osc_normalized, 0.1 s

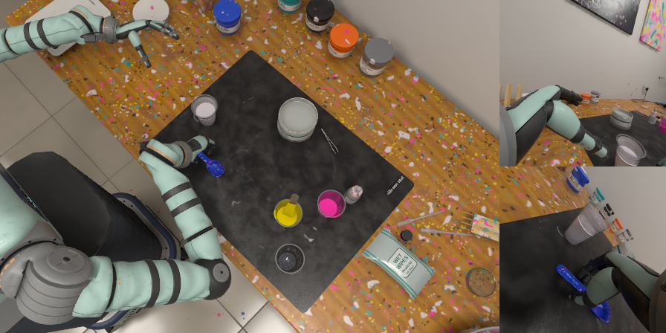R 456 -123 774, 1 -9 -100, 100 2 1, 26, tips 12 20 104, 18 59 105, 3 59 105. L 548 100 936, 10 -89 -45, -96 3 -28, 81, tips 13 10 103, 18 -89 104, 3 -89 105. Camera 305 -476 1808, 21 22 -95, 72 -70 -1

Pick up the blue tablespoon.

[0.001, 0.000, 0.012, 0.000, 0.000, 0.000, 0.58, 0.000, 0.019, 0.000, 0.000, -0.013, 0.000, 0.000, -0.013, 0.000, 0.000, 0.000, 0.000, 0.000, 0.000, 0.000, -1.00, 0.000, 0.000, 0.000, 0.000, 0.000, 0.000, 0.000, 0.000, 0.000]
